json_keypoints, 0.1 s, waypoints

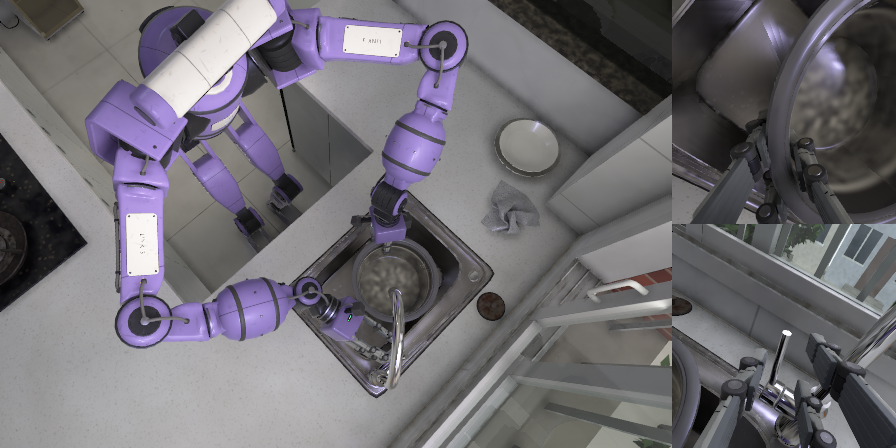R 761 -92 955, 91 24 -34, 32 -93 18, 37. L 569 112 851, 21 -12 -97, 80 -55 24, 10. Camera 681 -185 1984, -22 20 -95, 69 72 0
{"right": {"points": [652.0, -121.0, 996.0, 751.7, -64.9, 949.7, 770.0, -118.3, 960.3]}, "left": {"points": [543.9, 126.2, 967.2, 581.6, 103.9, 854.5, 557.2, 120.5, 847.1]}}

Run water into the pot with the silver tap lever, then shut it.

{"right": {"points": [675.9, -114.1, 985.6, 775.3, -57.5, 939.4, 793.9, -110.8, 950.0]}, "left": {"points": [543.0, 127.2, 933.1, 577.4, 104.5, 819.9, 561.7, 116.5, 814.6]}}
